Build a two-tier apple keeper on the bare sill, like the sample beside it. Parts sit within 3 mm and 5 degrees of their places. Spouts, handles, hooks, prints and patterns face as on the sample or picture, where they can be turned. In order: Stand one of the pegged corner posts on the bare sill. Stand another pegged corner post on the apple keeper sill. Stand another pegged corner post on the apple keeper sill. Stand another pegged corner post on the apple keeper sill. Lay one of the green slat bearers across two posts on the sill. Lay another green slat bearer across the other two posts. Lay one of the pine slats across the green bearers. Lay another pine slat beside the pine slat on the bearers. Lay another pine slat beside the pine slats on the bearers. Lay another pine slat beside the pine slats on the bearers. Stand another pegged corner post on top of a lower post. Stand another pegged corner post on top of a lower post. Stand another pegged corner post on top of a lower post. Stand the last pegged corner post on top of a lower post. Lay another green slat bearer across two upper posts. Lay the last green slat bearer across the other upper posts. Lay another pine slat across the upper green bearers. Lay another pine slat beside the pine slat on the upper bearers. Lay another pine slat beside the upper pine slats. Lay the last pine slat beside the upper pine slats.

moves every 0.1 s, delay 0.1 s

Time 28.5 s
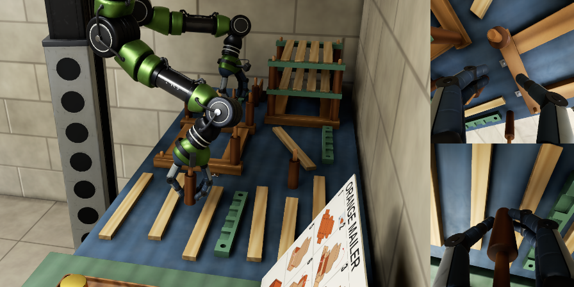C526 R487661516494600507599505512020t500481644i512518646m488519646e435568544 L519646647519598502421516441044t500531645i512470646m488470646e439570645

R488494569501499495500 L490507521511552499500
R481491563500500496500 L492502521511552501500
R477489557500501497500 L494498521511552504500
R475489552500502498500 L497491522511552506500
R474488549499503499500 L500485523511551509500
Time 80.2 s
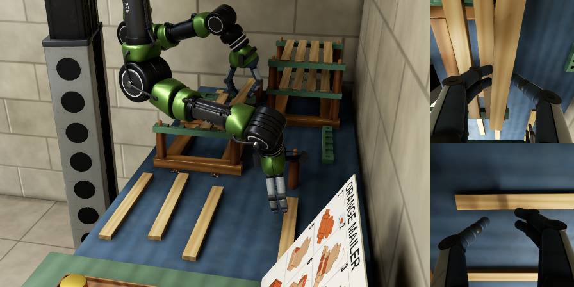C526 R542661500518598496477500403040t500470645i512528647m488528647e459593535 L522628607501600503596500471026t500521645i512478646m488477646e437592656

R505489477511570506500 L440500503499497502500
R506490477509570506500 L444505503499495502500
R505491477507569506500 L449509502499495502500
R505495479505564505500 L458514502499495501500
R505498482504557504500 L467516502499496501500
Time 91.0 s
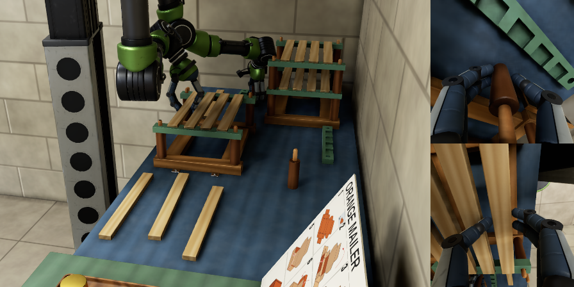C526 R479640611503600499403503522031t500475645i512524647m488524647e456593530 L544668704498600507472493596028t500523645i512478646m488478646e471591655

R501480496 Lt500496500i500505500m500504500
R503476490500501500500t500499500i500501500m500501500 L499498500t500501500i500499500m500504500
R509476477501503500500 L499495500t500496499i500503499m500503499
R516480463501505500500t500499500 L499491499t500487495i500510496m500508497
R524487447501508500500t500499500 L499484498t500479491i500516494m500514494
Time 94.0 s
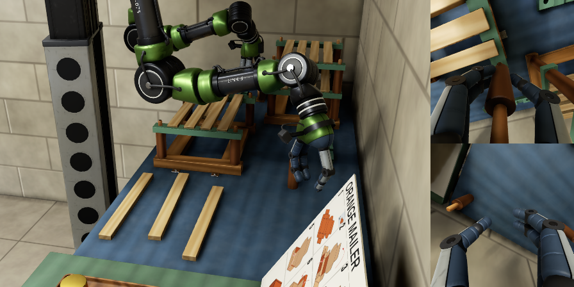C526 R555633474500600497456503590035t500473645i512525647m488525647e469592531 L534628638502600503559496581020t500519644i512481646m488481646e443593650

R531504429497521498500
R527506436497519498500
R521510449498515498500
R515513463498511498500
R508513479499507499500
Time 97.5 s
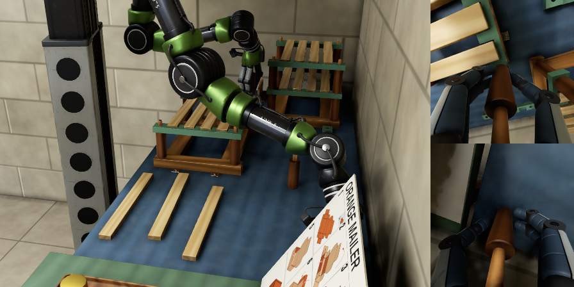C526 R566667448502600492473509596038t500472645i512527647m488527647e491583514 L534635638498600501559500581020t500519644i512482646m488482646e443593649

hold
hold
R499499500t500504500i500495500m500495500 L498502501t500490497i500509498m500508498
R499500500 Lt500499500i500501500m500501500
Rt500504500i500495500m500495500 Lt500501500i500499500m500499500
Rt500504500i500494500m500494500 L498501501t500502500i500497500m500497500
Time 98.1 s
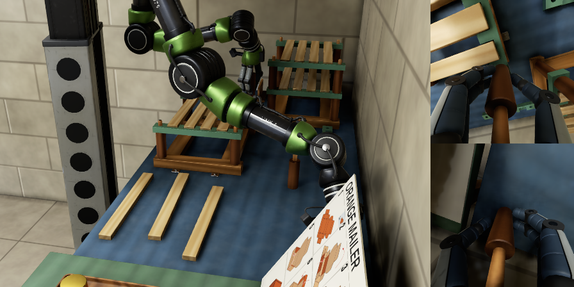C526 R566667448502600492473509596031t500475645i512523647m488524647e491583514 L534635638498600502559500581022t500520645i512481646m488481646e443593649

Rt500504500i500495500m500495500 L498498501t500503500i500496500m500496500
Rt500504500i500494500m500494500 L498493501t500508500i500491500m500492500
Rt500500501i500494500m500494500 L499485501t500509500m500492500
R499498501t500504499i500496499m500496499 L499477501i500494500
R499494501t500513495i500491496m500491496 L499466501t500503501
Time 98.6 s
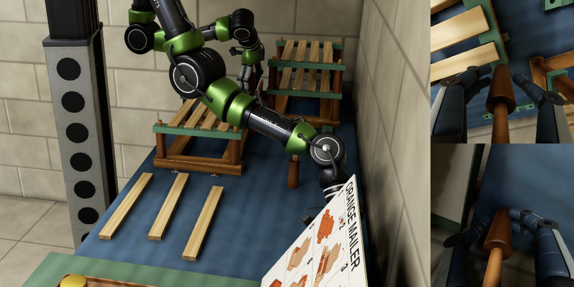C526 R566667448502600492473509596024t500477646i512518647m488518647e491583514 L533633638498600502559500581037t500527645i512473647m488473646e443593649

R499488501t500522491i500486494m500486494 L499458501t500501501
R498479504t500523490i500484493m500485493 L500451500
R495472510i500483493m500483493 L500448499499501499500
R489469522501502500500 L501449497
R481469534503504501500t500520492i500482493 L503452497499502498500
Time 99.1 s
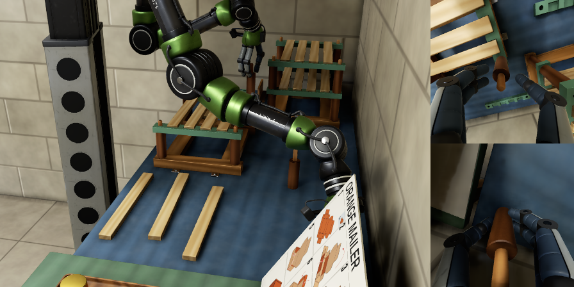C526 R565662449502600492473509596020t500480644i512518647m488517646e489585515 L534617637499600501559500581043t500531646i512471647m488471646e448593648

R469469543504509501500 L509458497499502497500
R457468547505514501500 L515464498498501495500
R446467543504520501500 L520468500498500493500
R438466537504525501500 L523470501497500491500
R433465530503529500500 L522472502497500489500
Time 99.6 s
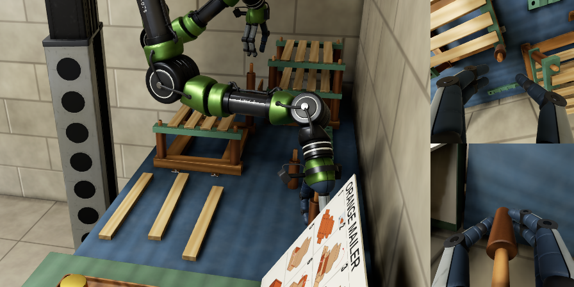C526 R551648466501600496490504599020t500480644i512518647m488517646e471592529 L539599636505600499561498580043t500531646i512470647m488471646e459593644

R430466525503531500500 L520474501496499488500
R431468521502531500500 L515479501496499487500
R434472519501530501500 L511485500496499487500
R442480516501527501500 L508493500497499488500
R451489512501523501500 L506499500497499490500
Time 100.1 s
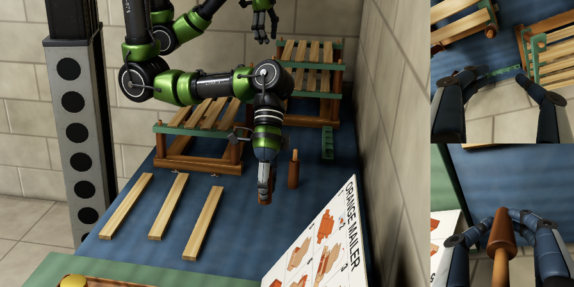C526 R524636476501600499531501595020t500480644i512518647m488517646e454593538 L547590636522597494559492580043t500531646i512470647m488471646e461593644

R465500508501517501500 L504505500498499493500
R476509505500512501500 L502509501498500496500
R487511503 L501510501
R493510502 L500507501
R497506501 L499504500500500499500
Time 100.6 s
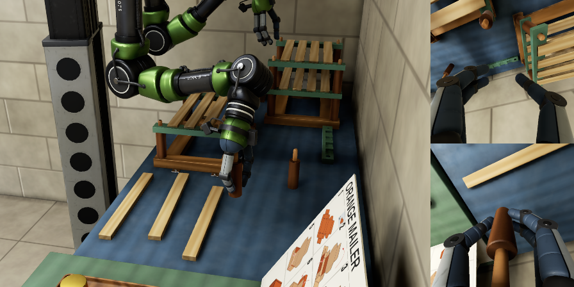C526 R512637479500600499549500587020t500480644i512518647m488517646e449593541 L549592636529595491558490581043t500531646i512470647m488471646e456593645

hold
hold
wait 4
R499500500
hold
hold
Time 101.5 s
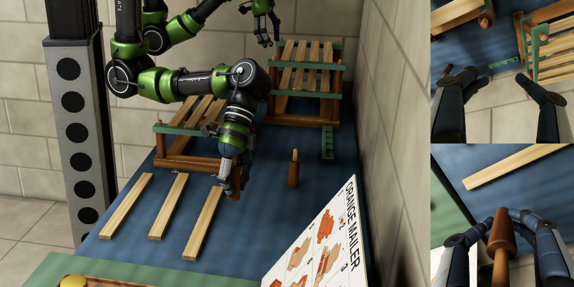C526 R512638479500600499549501587020t500480644i512518647m488517646e449593541 L549593636530595491558489581043t500531646i512470647m488471646e456593645

R499497500 L499498501
R499491500e500493500 L499492501e501492500
R499483500e500484500 L499483501e501484500
R499474500e500476500 L499474500e502476499
R499467500e501473500 L498467500e504473499
R499467500e501472500 L498468500e503472499
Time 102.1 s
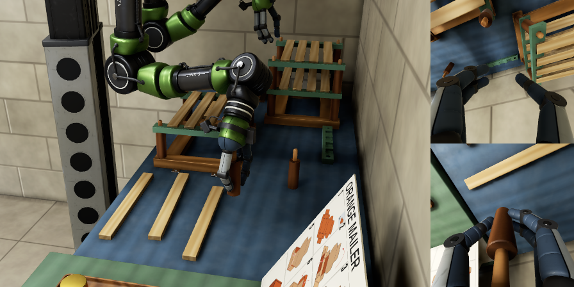C526 R512632479500600499549501587020t500480644i512518647m488517646e449587541 L549587636530595491558489581043t500531646i512470647m488471646e456587645

R499469501e500472500 L498469501e502472499
R499472501e500472500 L499472501e501472500
R499472501e500472500 L499473501e500472500
R499472500e500472500 L499473501e500472500
R499476500e500472500 L499477500e497472501
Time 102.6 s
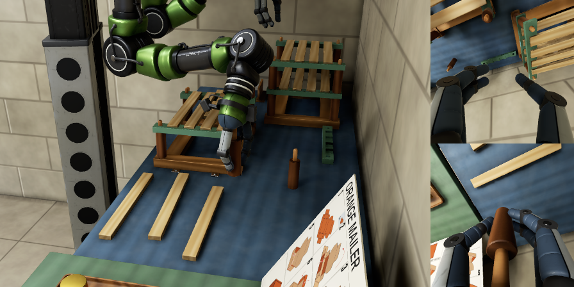C526 R512620479500600499549501587020t500480644i512518647m488517646e449576541 L549575636530595491558489581043t500531646i512470647m488471646e457576645

R499483500e499477500 L498483500e496478501
hold
hold
hold
L500499501
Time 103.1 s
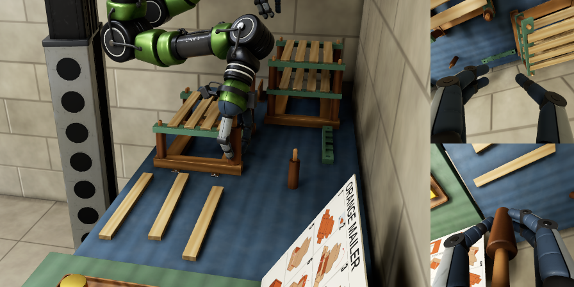C526 R512615479500600499549501587020t500480644i512518647m488517646e449570541 L549570636530595491558489581043t500531646i512470647m488471646e455570645

hold
Rt500519493i500481492
B500501501
B502507503
B504517508
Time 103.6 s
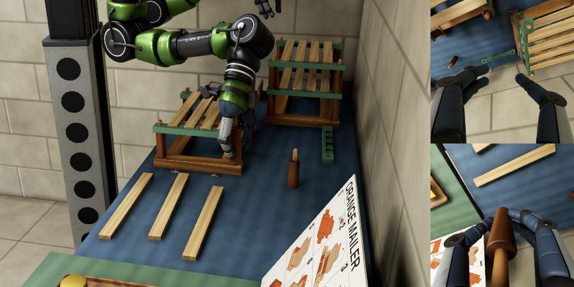C526 R512615479500600500549501587020t500480644i512517647m488517646e449570542 L549570636530595492558489581043t500531646i512470647m488471646e455570646

L499500503 B507529514
B509540520
B512549524
B513556527
B514561530
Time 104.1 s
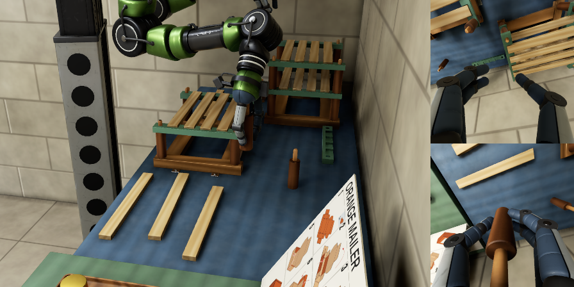C526 R523615505500600499543501590020t500480644i512517647m488517646e456570566 L549570664530595494552489585043t500531646i512470647m488471646e455570670

B514564531
B514565532
B514563531
B513559529
B512552526
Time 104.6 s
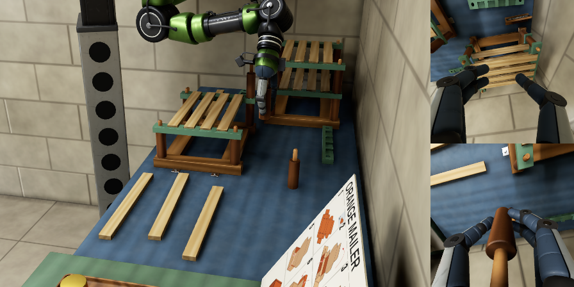C526 R536615546500600499534501594020t500480644i512517647m488517646e463570596 L545570707531595497543489590043t500531646i512470647m488471646e451570700

B510545522
B508536518
B506525512
B503513507
hold
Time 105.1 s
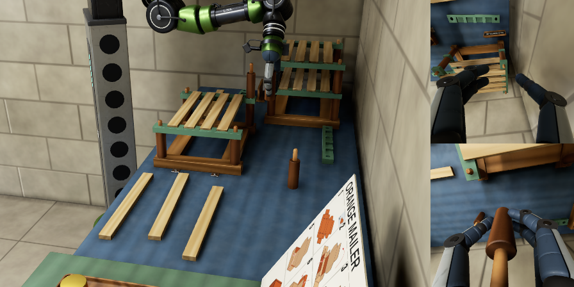C526 R542614577500600499526501596020t500480644i512517647m488517646e466570621 L539570739531595498536490593043t500531646i512470647m488471646e446570724

hold
hold
hold
hold
hold
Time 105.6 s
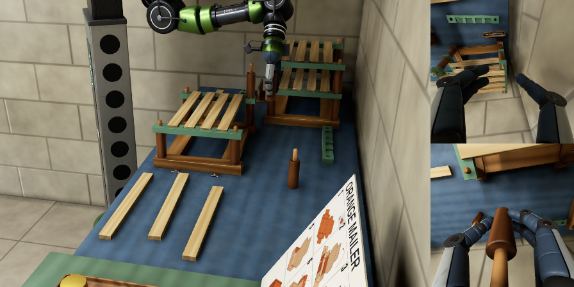C526 R543615577500600500526500597020t500480644i512517647m488517646e466570622 L539570738531595499536489593043t500531646i512470647m488471646e446570725

hold
hold
hold
hold
hold
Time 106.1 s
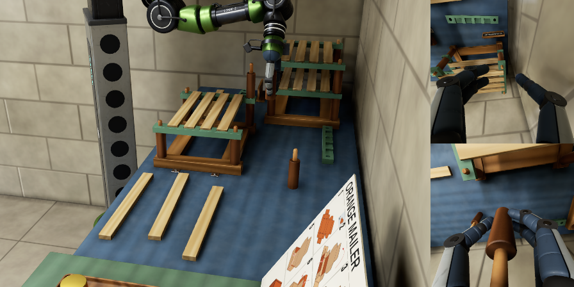C526 R543615578500600499526501597020t500480644i512517647m488517646e466570622 L539570739531595499536489593043t500531646i512470647m488471646e446570725

hold
hold
L495503498501502501500t500498500i500501500
R499498500 L491508493502506503500t500494499i500504500m500503500
L483517486503511507500t500498500i500501500m500501501
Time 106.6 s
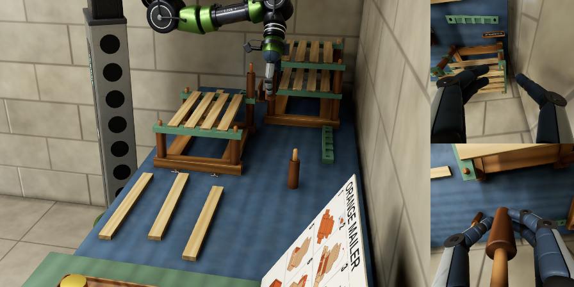C526 R543615578500600499526501597020t500480644i512517647m488517646e466570622 L538570739530595499537489592042t500530646i512471647m488471646e445570725

L476525479504517510500t500494499i500505499m500505500
L467535472505523512500t500501500i500499500m500501500
R498499500 L461543467505529513500t500502500i500499500
R493500499500504500500 L456549464504534512500m500499500
R487501497500508500500 L453552462503537511500
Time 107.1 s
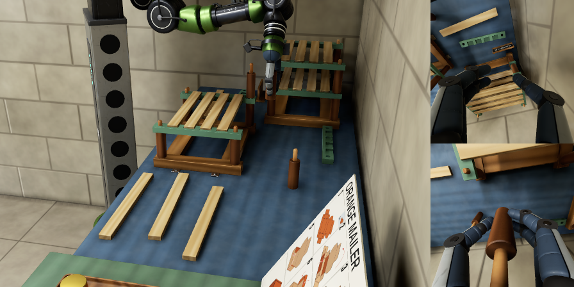C526 R543615578500600499526501597020t500480644i512517647m488517646e466570622 L529581730518598499559490580037t500527645i512473646m488473646e434570726

R475503494501516500500 L451553461502539508500
R463504491501524501500 L451554461501540506500
R448505488501532501500 L451554461499542503500
R437505487501538501500 L451554461498544501500
R428506488501540502500 L451554461496547499500
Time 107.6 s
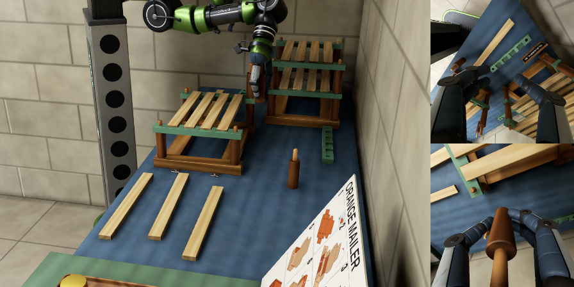C526 R530616574499600501553500585020t500480644i512517647m488517646e461569626 L508605713504600497595497532039t500529645i512472646m488473646e406563737

R424506490500541502500 L451553459496548497500
R422507493500538503500 L453549456496549496500
R421507496500536503500 L456544452497547495500
R421507499499532503500 L463536450499542495500
R421507503499528502500 L469529450500536495500
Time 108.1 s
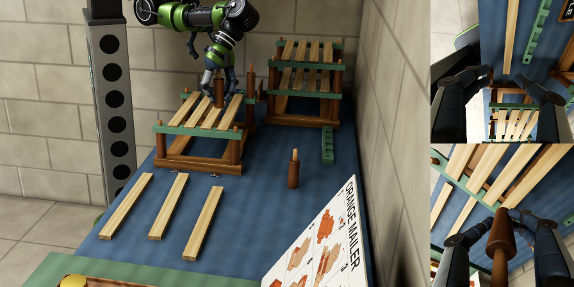C526 R499619571498600503589500546020t500480644i512517646m488517646e455566641 L489625696504600492594493466039t500529645i512472646m488473646e399556754

R424506507498523502500 L475524451502529496500
R428507510498518502500 L479522453503524497500
R438508511497513502500 L484522461503518499500
R448511511498509501500 L488521470502513499500
R462515509498505501500 L493518481501507500500
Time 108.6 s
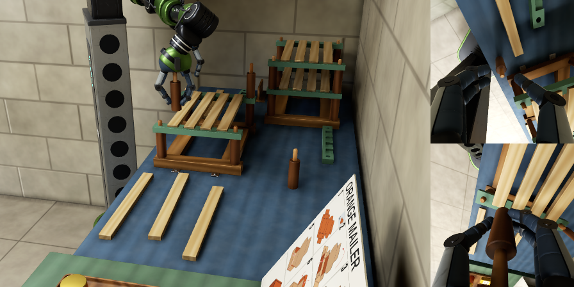C526 R470622574497600501598502518020t500480644i512517646m488517646e462561660 L479635678506600493575491434039t500529645i512472646m488473646e416560761

R473518506 L496513490
R485516503499501501500 L498507495500501500500
R492512501
hold
L500500500
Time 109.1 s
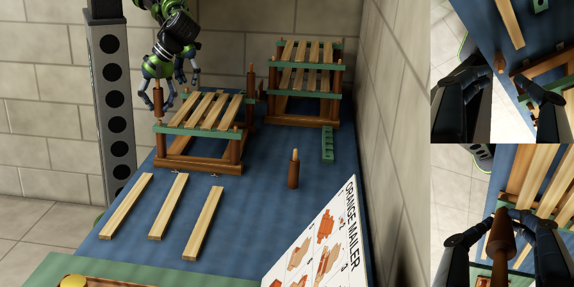C526 R461628577497600500599503515020t500480644i512517646m488517646e467559663 L478639675506600494572491431039t500529645i512472646m488473646e419561761

hold
hold
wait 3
R500500499 L501500499
hold
hold
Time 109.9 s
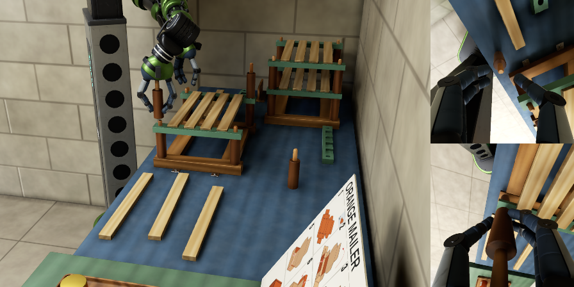C526 R461628577497600500599503515020t500480644i512517646m488517646e467559663 L478639675506600494572491431039t500529645i512472646m488473646e419561761

hold
hold
R501502499 L500505499
R502504499 L500512499501500501500
R502507499 L499524499
R502508499 L500535498501500501500
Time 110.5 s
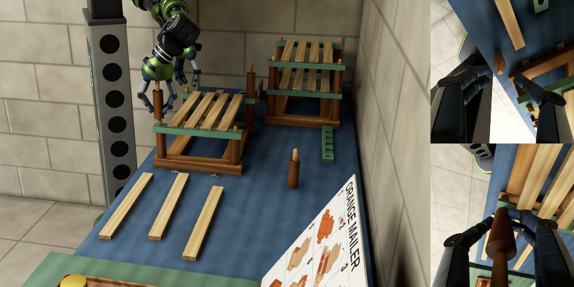C526 R461629576497600500599503515020t500480644i512517646m488517646e467560663 L478642674505600494572492431039t500529645i512472646m488473646e420561759

R501511499 L500546499
R501514499 L499552499
R500517499t500519493i500480491 L499550500
R500520500 L499543500
R500522500 L500531500
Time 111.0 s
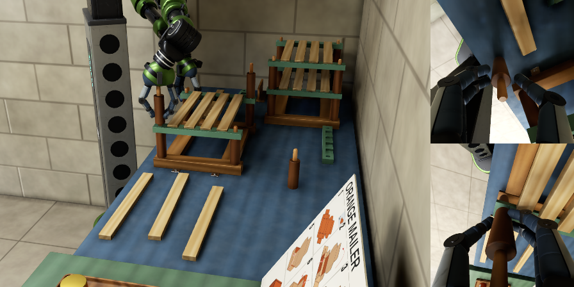C526 R462633576496600500599504515020t500480644i512517646m488517646e467560662 L478658674505600495572493431039t500529645i512472646m488473646e423564754

R500521500 L500520499
R500519501500500500500t500521491i500484494
L500504498
R500514500
R500510500 L500500497
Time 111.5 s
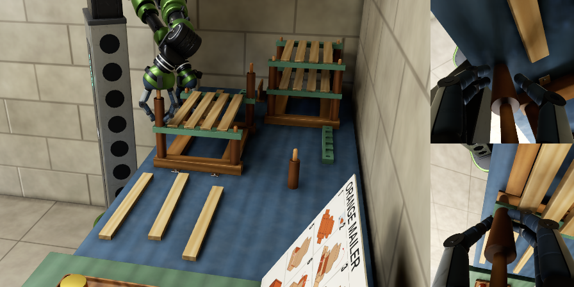C526 R462635576497600498599504515019t500480644i512517645m488516645e467560661 L478667675505600495572493431039t500529645i512472646m488473646e425565750

R500506500
R500503500
R500502500
hold
hold
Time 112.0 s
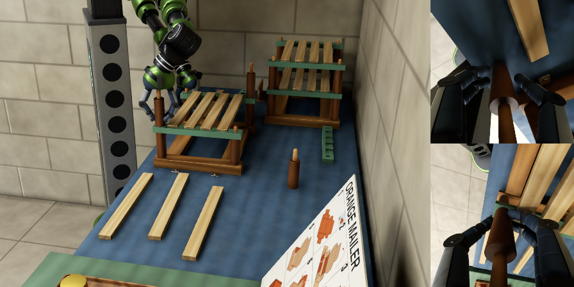C526 R462635576497600499599503515019t500480644i512517645m488516646e467560661 L478667674505600495572493431039t500529645i512472646m488473646e425566750

hold
Rt500516494i500487496m500488496 Lt500496500i500504500m500504500
R500502500t500505498i500496499m500496499 L501501499
Rt500499500i500501500m500501500 Lt500496500i500504500m500505500
R500501500t500498500i500502500m500502500 Lt500496500i500504500m500505500
R499496500t500497500i500503500m500503500 Lt500496500i500504500m500504500
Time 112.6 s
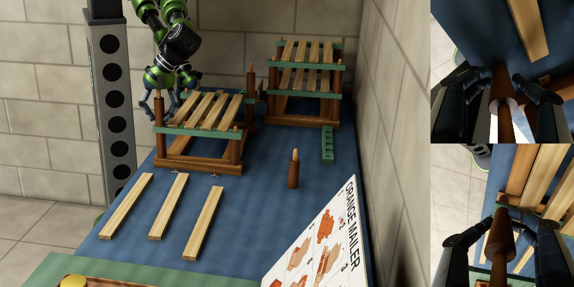C526 R462635576497600499599503515023t500477644i512519646m488518646e466560661 L478667674505600495572493431030t500524645i512477646m488478646e425566750

R499488500t500497500i500504500m500504500 Lt500496500i500504500m500505500
R499475500t500492500i500510500m500511500 Lt500496500i500504500m500505500
R500463500t500494501i500509501 L499499500t500501500i500504500m500505500
R502456497500498500500 L499496500t500497499i500502499m500502499
R505456491500495499500t500498501 L499491500t500488496i500508498m500508497
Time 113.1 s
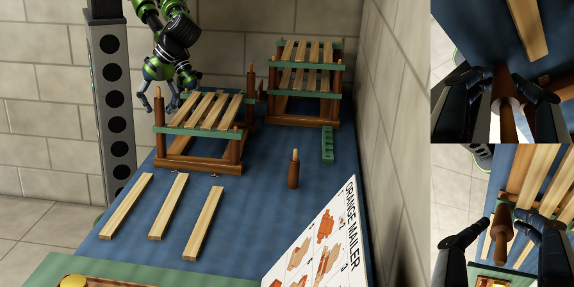C526 R462627576496600499599504515040t500470645i512528646m488528646e466560663 L478667674505600495572493431024t500522646i512480647m488482647e425566750

R512462480501489499500 L500482500t500479491i500513495m500513494
R522471468501482499500 L500474499501500500500t500478490i500516494m500516493
R536483458502476498500 L501463495502501501500i500517493m500517493
R550493454501472498500 L501454490502501502500t500481492
R563502457501473498500 L502446484503501503500
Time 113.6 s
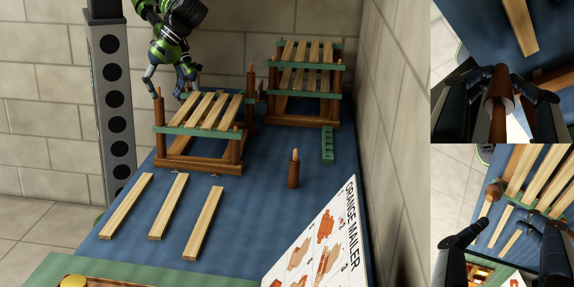C526 R472614564498600500592501539043t500469646i512529647m488530646e464564652 L479656673504600496571494430020t500518644i512481646m488482646e423564754

R572507463500475499500 L502443479503502503500
R578512471500478499500 L501443474503503503500
R581514476500480499500 L501445469502504502500
R582517481499482499500 L500451466501505501500
R583518483499483499500 L499458465500506501500
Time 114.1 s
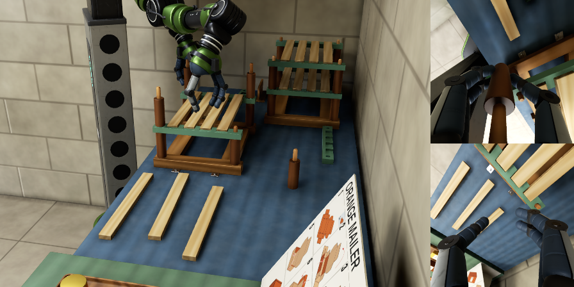C526 R503618551499600500575501566043t500469646i512529647m488530646e465569631 L479633662501600499569499427020t500518644i512481646m488482646e427566751

R582519485498484500500 L498468467499506500500
R582520486498485500500 L498477471499505500500
R581522488498485500500 L499489475499505499500
R580523489498486500500 L499499481
R574525490498487501500 L499507487499503499500
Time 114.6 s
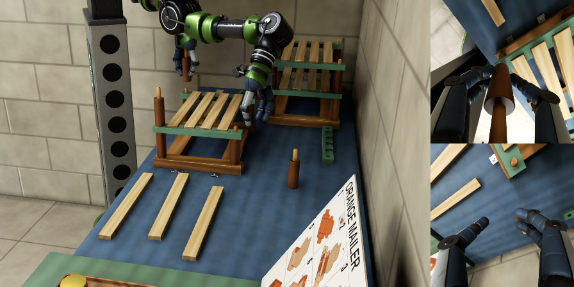C526 R536627544498600497559504580043t500469646i512529647m488530646e481570614 L479625651501600499563498422020t500518644i512481646m488482646e432568744

R566526491497489501500 L499510493
R550527494498491501500 L498510497499501500500
R534526496498494500500 L498508500
R518521498
R508514499499498499500
